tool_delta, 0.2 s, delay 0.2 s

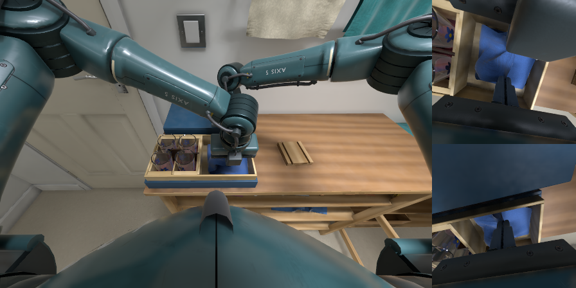R 42 364 333, 0 98 -21, 100 0 1, 2. L 43 364 256, 0 98 21, 100 0 2, 2. Base. Head 0 48. Camera 426, 0 74 67, 100 0 0

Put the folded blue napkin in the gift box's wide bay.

R503512515500500500498 L497512515500500500501 B500500500
